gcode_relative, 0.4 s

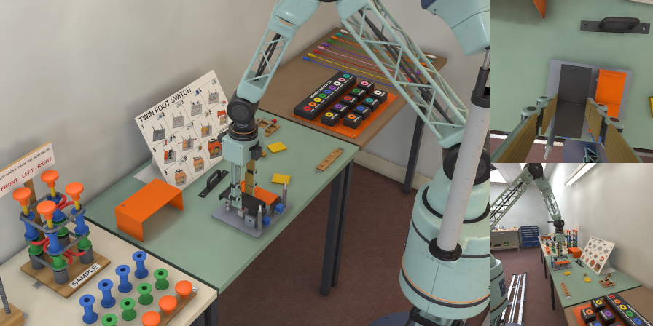R 628 251 91, -1 0 -100, 0 -100 0, 57. Base. Camera -326 1623 1443, 46 -66 -59, -82 -57 1

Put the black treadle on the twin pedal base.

G91 G1 X0.4 Y-0.3 Z-14.4 A0.0 B0.0 C-0.5 S47.0
